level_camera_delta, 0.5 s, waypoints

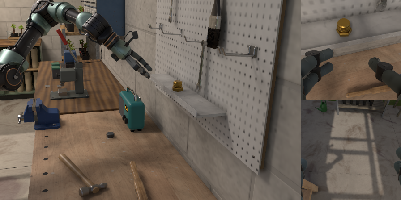R -641 151 334, 22 61 -77, -93 -10 -34, 126, tips 0 -75 146, 12 74 147, -12 74 147. L -11 252 1129, 74 67 0, 0 0 -100, 52, tips 0 35 145, 12 -34 147, -12 -34 147. Camera 651, 1 30 95, 100 -2 0

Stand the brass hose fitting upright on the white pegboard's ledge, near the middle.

done
